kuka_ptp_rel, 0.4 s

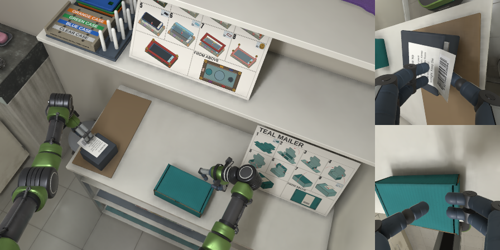R joints 7 36 59 57 -96 94, 680 -164 118, -1 29 -96, -9 -95 -29, 22, tips 0 -20 130, 12 19 130, -12 19 130. L joints 22 48 40 -6 -85 -125, 667 407 106, -12 -53 -84, 18 82 -55, 26, tips 0 22 145, 12 -21 147, -12 -21 146. Torso joints 678. Base. Camera 183 -193 1407, 48 14 -87, 36 -93 5

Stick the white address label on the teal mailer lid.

L: PTP_REL {A1 0.14, A2 0.42, A3 -0.41, A4 0.01, A5 0.00, A6 -0.15}
L: GRIP(15.6)
L: SET_thumb({thumb_x 0.0, thumb_y -4.9, thumb_z 0.0})
L: SET_index({index_x 0.0, index_y 4.9, index_z -0.1})
L: SET_middle({middle_x 0.0, middle_y 5.5, middle_z -0.1})
